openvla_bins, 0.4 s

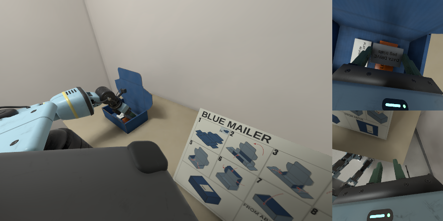R 308 262 3, 16 67 73, 98 1 -22, 31. L -226 23 703, 31 46 83, 78 37 -50, 84. Base. Head 59 36. Camera 480, 0 -81 -59

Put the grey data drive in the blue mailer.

128 128 128 128 128 128 71 128 129 129 128 128 128 171 128 128 128 128 128
